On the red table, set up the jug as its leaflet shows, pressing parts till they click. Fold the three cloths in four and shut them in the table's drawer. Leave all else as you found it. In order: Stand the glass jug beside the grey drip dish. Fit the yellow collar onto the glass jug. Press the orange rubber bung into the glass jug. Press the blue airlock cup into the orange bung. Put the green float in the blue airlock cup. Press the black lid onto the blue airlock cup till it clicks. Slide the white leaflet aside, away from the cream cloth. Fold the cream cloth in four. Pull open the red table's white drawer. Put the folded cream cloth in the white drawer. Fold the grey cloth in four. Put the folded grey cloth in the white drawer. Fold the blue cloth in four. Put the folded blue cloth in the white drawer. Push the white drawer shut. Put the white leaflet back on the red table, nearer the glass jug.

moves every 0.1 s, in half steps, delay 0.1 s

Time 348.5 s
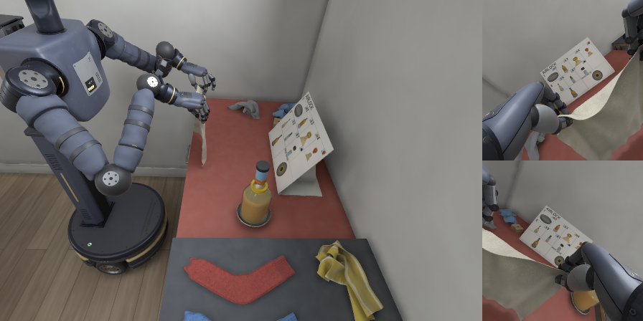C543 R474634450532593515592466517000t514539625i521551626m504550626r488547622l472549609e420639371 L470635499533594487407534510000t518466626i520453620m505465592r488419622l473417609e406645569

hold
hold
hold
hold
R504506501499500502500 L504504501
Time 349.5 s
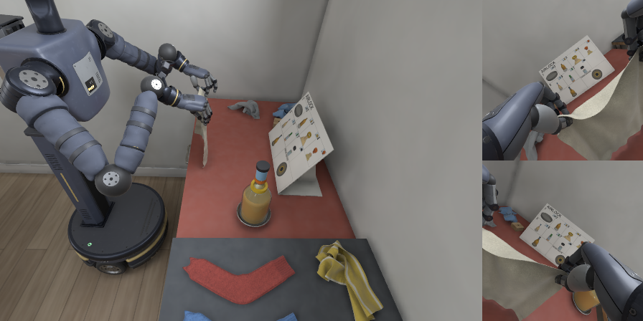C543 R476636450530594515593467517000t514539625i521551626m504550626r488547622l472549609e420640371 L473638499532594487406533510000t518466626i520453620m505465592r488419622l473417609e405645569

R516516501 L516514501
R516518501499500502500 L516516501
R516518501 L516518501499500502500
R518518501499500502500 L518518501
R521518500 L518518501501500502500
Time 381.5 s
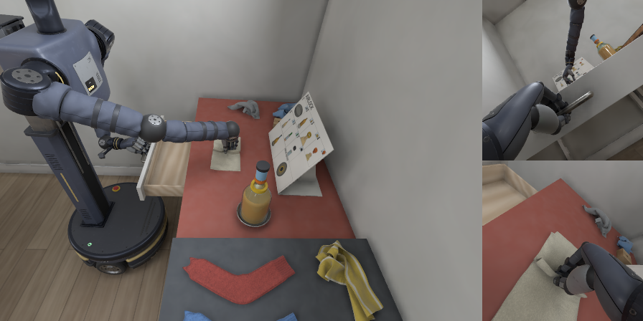C543 R498698479500600500499500600000t517536625i521549625m504550626r488547621l472549610e436627418 L396723491584553488448585507000t517459623i524450624m505457622r489456620l474449608e320661549

R500488500t500519494i499493497
R501486498
R499484498
R499480498i500492497 Lt506471485l501502499
R500480500m502494497
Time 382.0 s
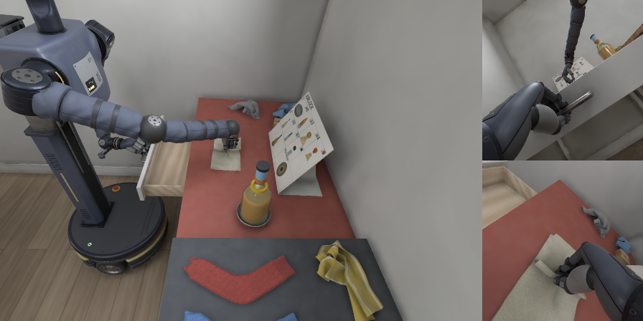C543 R498696479500600500499500600000t516536625i521550625m503549626r488547621l472549610e437626415 L396723491584553488448585507000t517459623i524450624m505457622r489456620l474449608e320661548

R500480500t500519493i499492497e504486487
R499480498e507484485
R499480498
R499480498i499491497
R499482498
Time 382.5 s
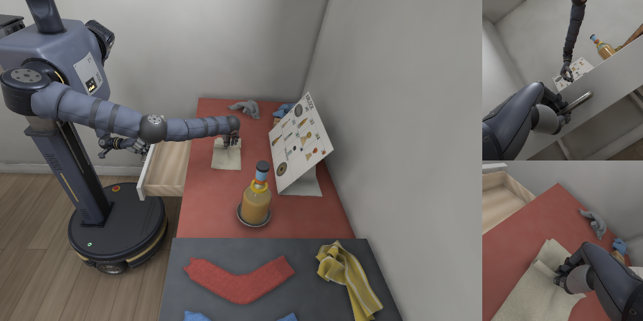C543 R498690479500600500499500600000t517537625i521550625m505549627r488547621l472549610e439623412 L396723491584553488448585507000t517459623i524450624m505457621r489456620l474449608e320661549

R499480498
R498480499
hold
hold
hold
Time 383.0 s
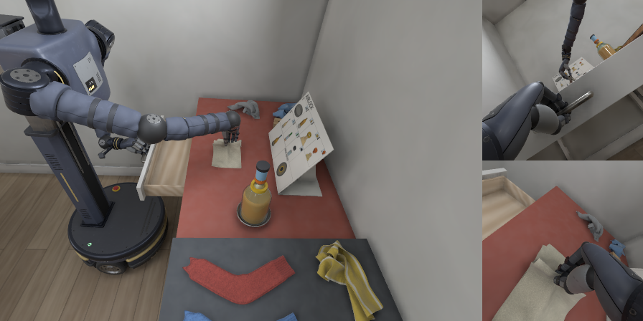C543 R498686479500600500499500600000t517537625i521551626m505549627r488547621l472549610e439621409 L396723491584553488448585507000t517459623i524450624m505457621r489456620l474449608e320661549

hold
R498486499
R498476499
R499470498
R498472499
R500470500
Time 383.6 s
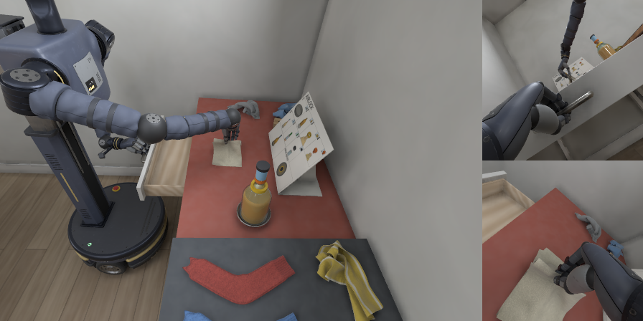C543 R498682479500600500499500600000t517537625i521551626m505549627r488547621l472549610e440619407 L396723491584553488448585507000t517459623i524450624m505457621r489456620l474449608e320661549

R498472499
R499472498
R498472499 Lt507471485i496515493
R500470500
R498470499 Li497514494
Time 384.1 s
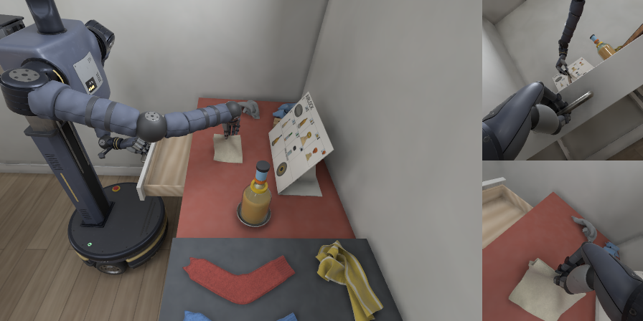C543 R498675479500600500500500600000t517537625i521551626m505549627r488547621l472549610e441616405 L396723491584553488448585507000t517459623i522450624m505457621r489456620l474449608e320661549

R498472499 Li501511496l500502499
R498472499 Lt507470485m500503499
R500472500e502480494 Li500514494
R501472498
R499472498 Li498516493
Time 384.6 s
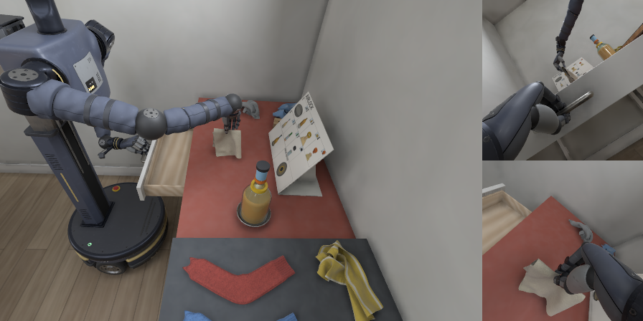C543 R498667479500600500499500600000t517537625i521551626m505549627r488547621l472549610e442612404 L396723491584553488448585507000t517459623i522449625m504458622r489456620l474449608e320661549

R499474498 Li494518491
R499484498 Li496517492
R498492499 Li500513494l500501500
hold
Lt506470485i501512495
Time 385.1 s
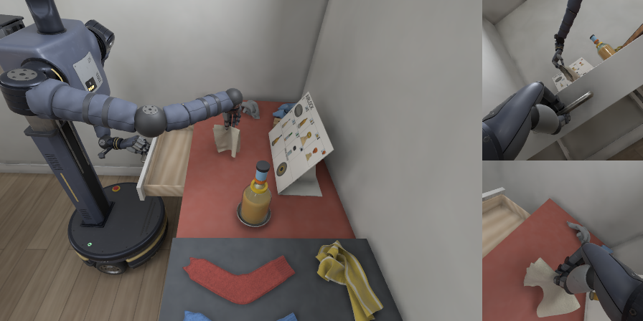C543 R498662479500600500499500600000t517537625i521551626m505549627r488547621l472549610e442609403 L396723491584553488448585507000t517459623i518450625m504459621r489456620l473450608e320661549

Lm501503498l501502499
Lt506469485i502513495
Li501514494
Li500515493l501502500
hold
